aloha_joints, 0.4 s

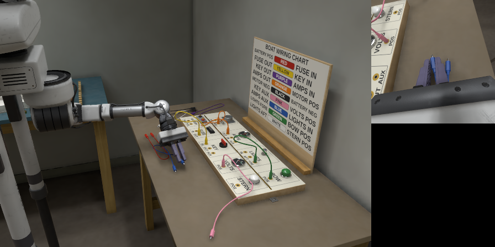R joints -92 66 96 107 -113 -72 -108, 649 87 42, 13 -77 -63, -99 -16 0, 11. Torso joints 653. Base. Camera 351 -925 700, 27 86 -43, 95 -30 -1
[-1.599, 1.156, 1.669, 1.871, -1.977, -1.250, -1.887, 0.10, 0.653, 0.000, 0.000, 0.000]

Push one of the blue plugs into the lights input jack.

[-1.473, 1.397, 1.505, 1.968, -2.012, -1.394, -2.022, 0.00, 0.653, 0.000, 0.000, 0.000]
